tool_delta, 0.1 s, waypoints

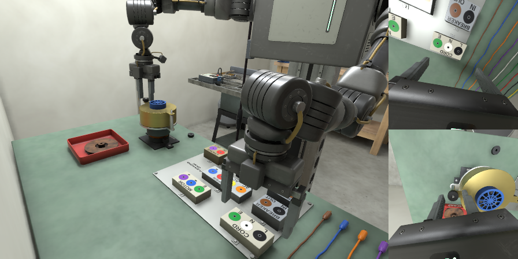R -177 239 854, 0 100 0, 86 0 -52, 42. L 118 294 318, 0 100 0, 74 0 -67, 110. Base. Camera 1253, 1 40 92, 100 -3 0

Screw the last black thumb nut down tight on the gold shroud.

R519548467500500458500 L500500500 B500500500
